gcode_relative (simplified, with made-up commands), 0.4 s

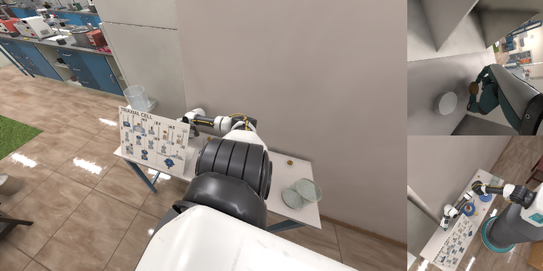R 385 -608 15, 22 -36 -91, 85 53 -1, 19, tips 17 23 107, 17 69 108, 6 45 64, -10 42 57, -21 42 52. Base. Head -69 50. Camera 21 -79 714, 23 -60 -77, -93 -36 0

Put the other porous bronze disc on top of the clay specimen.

G91 G1 X1.6 Y0.8 Z2.3 A0.0 B0.0 C0.0 S3.4
